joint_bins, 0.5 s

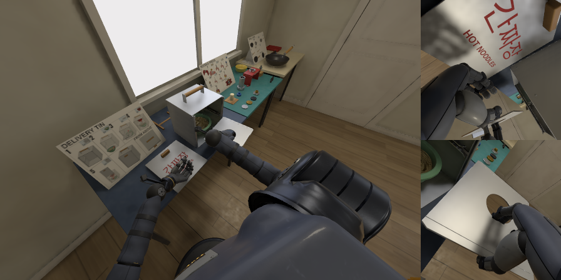R joints 5 31 -11 109 -12 -101 82, 460 -420 128, 6 -11 -99, 28 -95 12, 54, tips 16 13 123, 24 85 125, 6 79 125, -10 43 56, -22 42 51. L joints 18 -2 -47 74 50 -31 137, 507 -203 119, 40 -89 20, -8 18 98, 22, tips 15 -28 124, 21 -66 125, 4 -65 125, -13 -65 121, -27 -67 109. Torso joints 784. Base. Head -39 48. Camera 111 -50 733, 52 -42 -75, -63 -78 0

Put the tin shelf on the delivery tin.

156 113 118 96 116 113 144 105 128 128 128 128 128 128 128 128 128 128 128 128 128 128 128 128 128 128 128 128 128 128 60 128 128 128 128 128 128 128 128 128 128 128 128 128 128 128 129 128 128 128 128 128
